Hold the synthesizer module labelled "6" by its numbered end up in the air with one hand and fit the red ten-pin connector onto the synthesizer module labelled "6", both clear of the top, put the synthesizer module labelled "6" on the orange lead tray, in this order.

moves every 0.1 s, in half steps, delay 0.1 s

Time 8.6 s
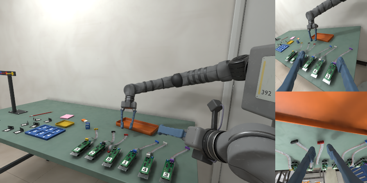C510 R486598452493586450599500486036e572523488 L534558360475536590590542508100e602551238

R498532483
R498526486
R499516489
hold
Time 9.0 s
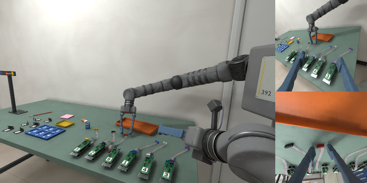C510 R485604448493586450599500486036e570526486 L534558360475536590590542508100e602551238

R499502498
hold
hold
R500500500500498500464
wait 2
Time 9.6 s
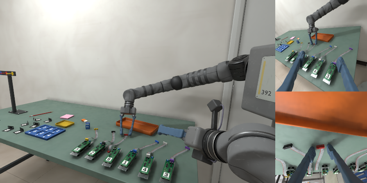C510 R485605448493586450599500486036e570527486 L534558360475536590590542508100e602551238

hold
hold
hold
R500498500 L500500500499502503500
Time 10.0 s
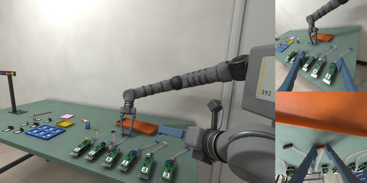C510 R485605448493586450599500487024e570527485 L534558360475536590590542508100e602551238

R497488495 L496502502497502508500
R494474487 L491504504496502515500
R487448477 L482506509492504524500
R482426467 L477506511491504531500
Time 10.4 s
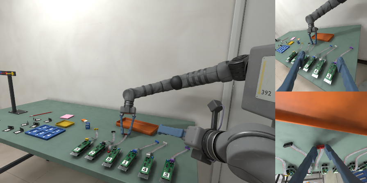C510 R485603447493586450599500486024e570526486 L533559360474536589589546507100e602551239

R476408458 L471508514488506539500
R476402454 L471510514489506541500
R476400454 L471510514489506541500
R476400454500500500500 L471508514489504541500
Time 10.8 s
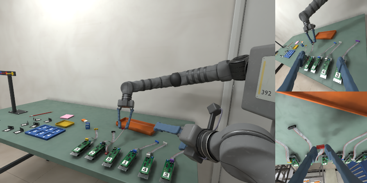C510 R481589441493587450599500486024e567520485 L529560363470536588577564501100e600552241

R476400454 L474508515489504541500
R475400452 L474508515488504539500
R475398452 L471508514488504539500
R479400452 L471508514488506539500
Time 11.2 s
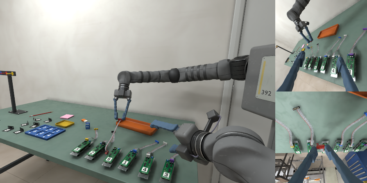C510 R478574434493587451599500486024e563513483 L525561365464534587562578495100e598553243

R495402449500494500500 L471508514489506541500
R515408444500488500500 L472510516489506541500
R535414439500480500500 L471510514489504541500
R548420437500476500500 L471510514488504539500
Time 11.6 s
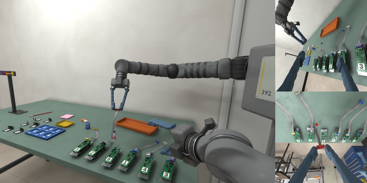C510 R476555424494587451599500489024e559506479 L519563368459531586539591486100e596553245

R556424437499472498500 L473508513488504539500
R558426437497472499500 L471508514489504541500
R557426439497472499500 L472508516489506541500
R555430443499474498500 L474508515488506539500
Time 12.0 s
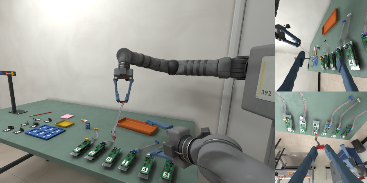C510 R484542413501587450600501504024e559500479 L514565370454526585515596478100e593554248

R545444454499478498500 L478506510490504534500
R532460465499484498500 L482506509492502526500
R517480481
L495502503496500506500
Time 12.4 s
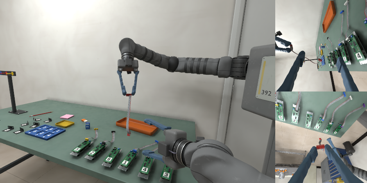C510 R492531405508587451599500517024e557495477 L510566372452522585494596472100e591553249

hold
hold
hold
hold
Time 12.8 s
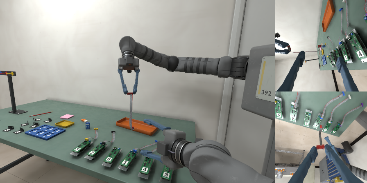C510 R493530404509586451598500518024e557495477 L510566373451522585491595471100e591554250

hold
hold
hold
hold
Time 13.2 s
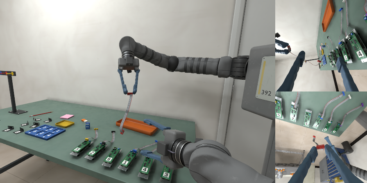C510 R493530404509586450598500518024e557495477 L510566373451522585491595471100e591554250

hold
hold
hold
hold
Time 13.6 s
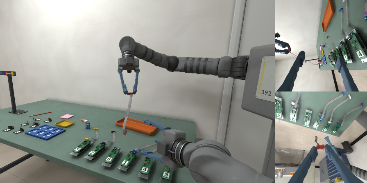C510 R493530404509586450598500518024e557495477 L510566373451522585492595471100e591554250

hold
hold
hold
hold
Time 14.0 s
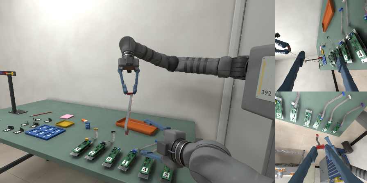C510 R493530404509586450598500518024e557495477 L510566373451522585492595471100e591554250

hold
hold
hold
hold
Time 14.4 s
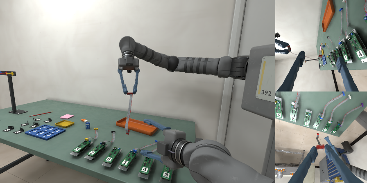C510 R493530404509586450598500518024e557495477 L510566373451522585492595471100e591554250

hold
hold
hold
hold
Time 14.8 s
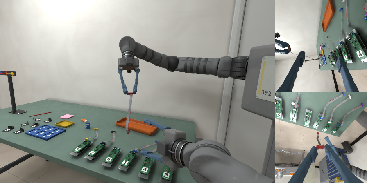C510 R493530404509586450598500518024e557495477 L510566373451522585492595471100e591554250

hold
hold
hold
L493502508503504501460
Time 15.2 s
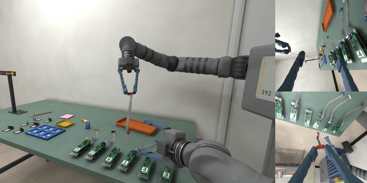C510 R493530404509586450598500518024e557495477 L510566373451522585492595471100e591554250

L487506515504506503460
L481508520504506505460
L482506527505506506500e448450507
L483506530505508506500e421404507
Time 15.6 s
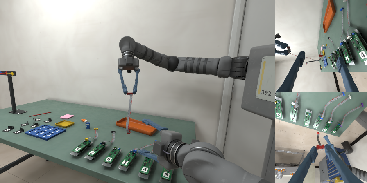C510 R493530404509586451598500518024e557495477 L508567375453519586489596473095e587550250

L476508518504506505460e409372508
L472512511502504504472e419382517
L470512512503504505500
L468512526503508507500
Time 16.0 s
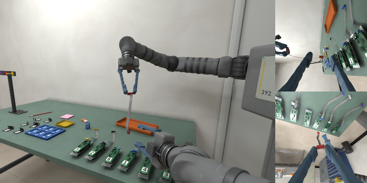C510 R493530404509586451598500518024e557495477 L504568379456515588485596476044e574533252

L469510533503508507500
L472508534503506505500
L476506529
L478504528
